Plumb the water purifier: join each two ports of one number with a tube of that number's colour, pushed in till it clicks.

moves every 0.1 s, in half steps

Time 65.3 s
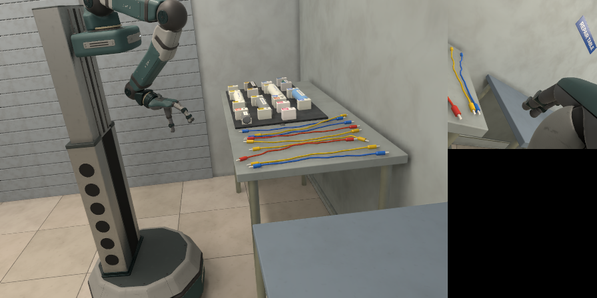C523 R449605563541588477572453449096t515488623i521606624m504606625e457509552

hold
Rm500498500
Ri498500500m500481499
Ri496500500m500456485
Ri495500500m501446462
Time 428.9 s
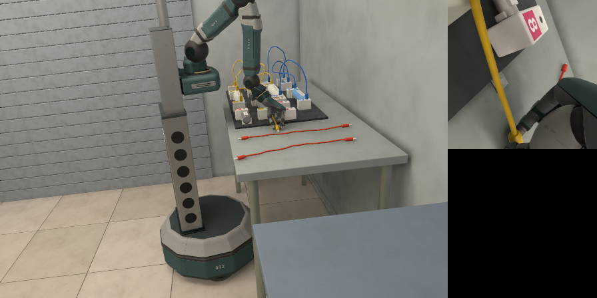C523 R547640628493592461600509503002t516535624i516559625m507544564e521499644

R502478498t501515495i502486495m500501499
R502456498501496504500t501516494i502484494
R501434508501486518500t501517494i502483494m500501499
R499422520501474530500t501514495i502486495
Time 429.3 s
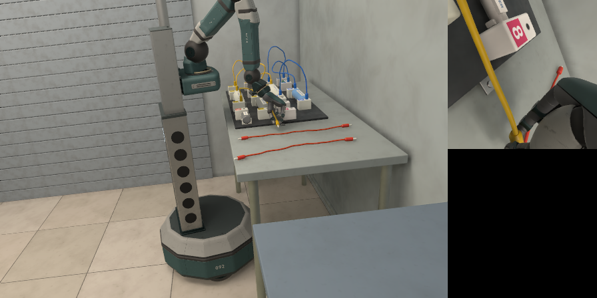C523 R547632628490591460599514507001t515536624i516559625m507545563e515491648

R501416528502466538500t501512497i502487496
R499418531505462542500t502513496i503485495
R499424533505460544500t502515495i503484494
R497428533507458541500t502516494i503483493
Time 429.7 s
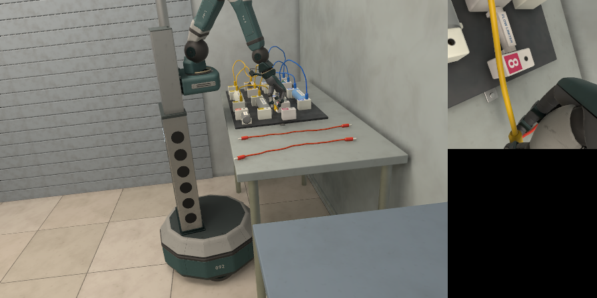C523 R547616634476587458587539532002t516535624i516559626m507545563e501478659

R497438533507458541500
R497446533508458539500
R497458533510458539500
R497466533510456539500
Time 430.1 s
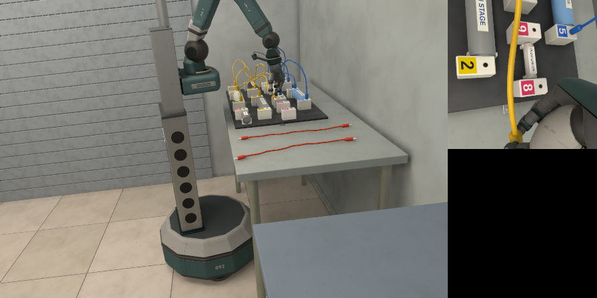C523 R545604640467582453560557556001t516535624i516559625m507545563e497475664

R497474533512456539500
R497480533514456538500
R497488533514458536500
R497496531516458536500
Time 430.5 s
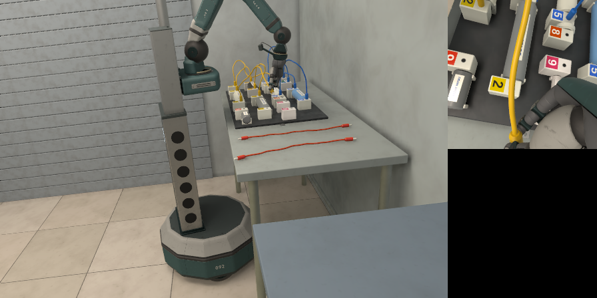C523 R545600647461577449523562575001t516535624i516559625m507545563e503478666

R495500531518460536500t502514495i502486495
R495502531518460536500t501509497i501491497
R495506531520460535500t501507498i500493498
R495508529522460535500
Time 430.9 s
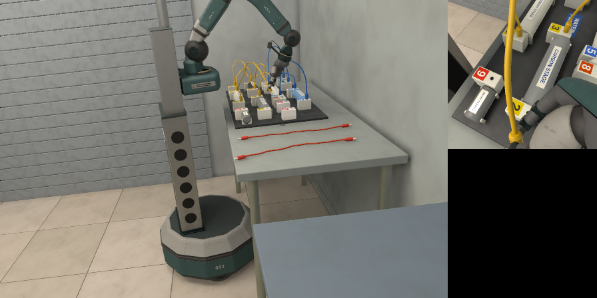C523 R543600653458573447485553584002t516535624i516559625m507545563e513484668

R495512531522460537500
R495516531524462537500
R495526531524464537500
R497534531524466537500
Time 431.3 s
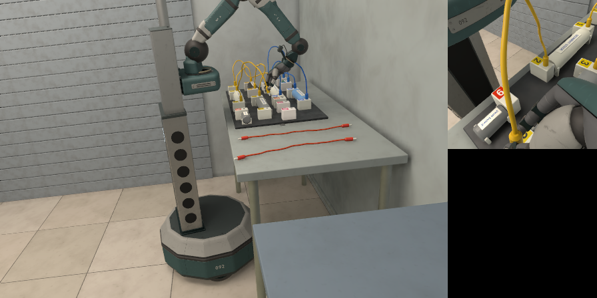C523 R542603660454571446451530582003t516535624i516559625m507545563e524494671

R497544531526468536500
R497552529526470534500t501510497i502490497
R497556519518480523500t501511497i502489496
R497552509508492511500t501513496i502487496
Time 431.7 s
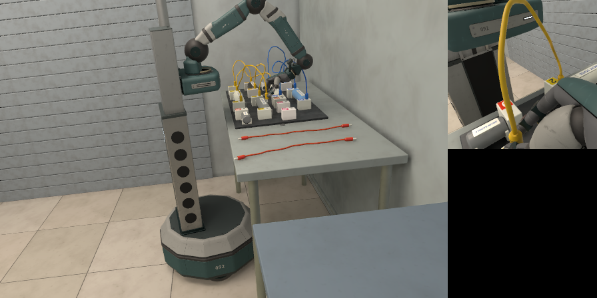C523 R542613665448568448431503572002t516535624i516559625m507545563e536509675

R498532500t501515495i502486495
Rt501509497i501491497
Rt501507498i501493498
R500500500
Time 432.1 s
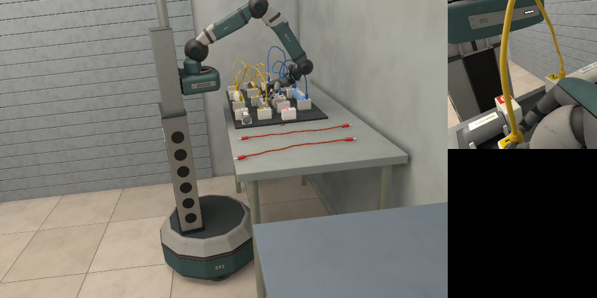C523 R541617666448568448431502572002t516535624i516559625m507545563e537512675

hold
R500504502
R500508502
R498510502
